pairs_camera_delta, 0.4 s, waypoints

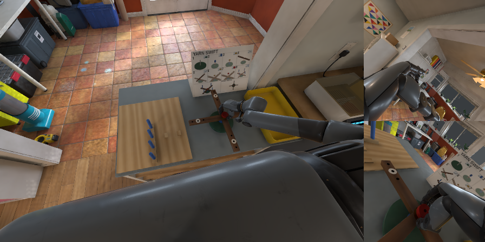R 257 -41 794, -1 48 88, -58 -72 38, 31, tips 15 19 123, 25 66 125, 6 66 124, -13 42 57. L -537 -178 101, -10 -88 47, 97 3 25, 96, tips 17 13 122, 29 -106 123, 6 -107 125, -18 -107 121. Base. Head -13 62. Camera 777, 0 -48 -88

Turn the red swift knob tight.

R: position x=+0 y=+0 z=+0 rotation rx=-0.2 ry=+19.8 rz=+36.8 grip=-15 thumb thumb_x=+4 thumb_y=+12 thumb_z=-1 index index_x=-1 index_y=-7 index_z=-2 middle middle_x=+0 middle_y=-5 middle_z=-1 ring ring_x=+0 ring_y=+1 ring_z=+0 | L: position x=-1 y=+1 z=+0 rotation rx=+0.1 ry=+0.0 rz=-0.1 | base forward=+0 left=+0 turn_left=+0.0
